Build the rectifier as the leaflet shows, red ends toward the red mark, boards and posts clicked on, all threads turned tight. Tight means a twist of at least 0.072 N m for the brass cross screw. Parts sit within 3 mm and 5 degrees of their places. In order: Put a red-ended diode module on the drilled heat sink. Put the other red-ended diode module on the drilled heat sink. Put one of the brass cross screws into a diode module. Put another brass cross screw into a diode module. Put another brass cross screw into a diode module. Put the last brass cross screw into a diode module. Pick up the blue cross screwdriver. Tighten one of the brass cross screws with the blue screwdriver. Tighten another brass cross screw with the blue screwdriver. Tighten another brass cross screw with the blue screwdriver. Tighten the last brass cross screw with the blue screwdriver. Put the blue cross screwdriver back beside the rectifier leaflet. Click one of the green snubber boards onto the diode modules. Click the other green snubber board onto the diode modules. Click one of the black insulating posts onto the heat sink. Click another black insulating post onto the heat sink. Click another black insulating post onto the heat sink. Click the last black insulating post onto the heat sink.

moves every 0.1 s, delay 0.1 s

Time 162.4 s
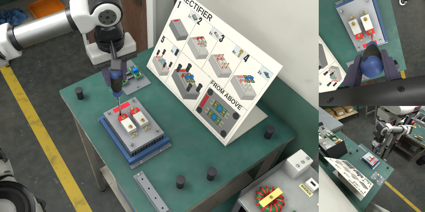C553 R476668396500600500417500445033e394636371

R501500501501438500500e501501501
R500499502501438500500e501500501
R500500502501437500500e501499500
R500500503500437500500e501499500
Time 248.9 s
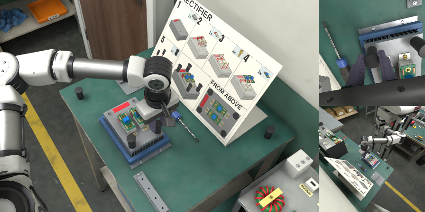C553 R504705384500600502418502443025e413649383

hold
hold
hold
hold
hold
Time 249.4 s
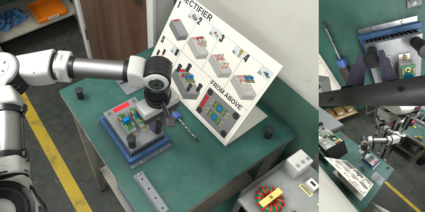C553 R504704384500600502418501443025e413649383

R500503500
R500505500
R500507500
R500509500500500500500
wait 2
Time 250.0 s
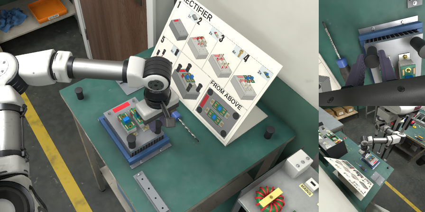C553 R504705384500600503418502443025e413649384

R500505500
R500501500
R500500500
R500498500
hold
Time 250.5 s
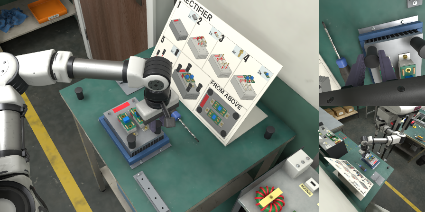C553 R504705384500600502418502443025e413649383

hold
R500500500
hold
hold
hold
R500500500500500500512
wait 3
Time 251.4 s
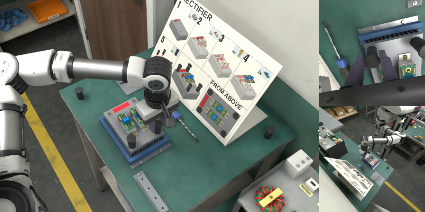C553 R504705384500600502418502443037e413649383

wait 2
R500497500
R500488500
R502482497500499500500
R508483491500497500500
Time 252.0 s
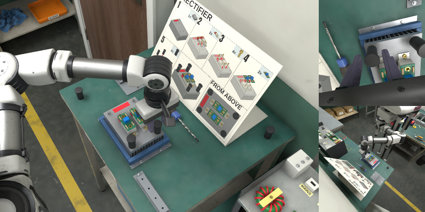C553 R504703384500600502418502443037e413648383

R514488484499491499500
R519492481498481498500
R522494481497470497506
R524496483496461495500
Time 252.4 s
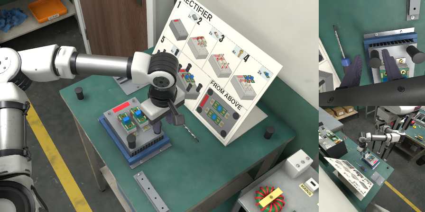C553 R508697379502600501426502433037e417645383

R524498486496456494500
R524500489497454493500e511503502
R524500491499454493500e512503502
R524501492500454493500e511501502
